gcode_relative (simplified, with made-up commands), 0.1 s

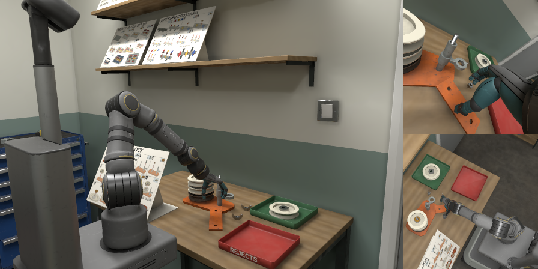R 494 34 97, 7 11 -99, 83 -56 0, 63, tips 13 1 105, 18 77 105, 3 77 106. Base. Camera -412 -765 574, 71 68 -18, 68 -73 -2

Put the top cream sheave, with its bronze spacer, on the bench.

G91 G1 X6.0 Y8.9 Z12.7 A1.1 B-0.3 C3.9 S63.3
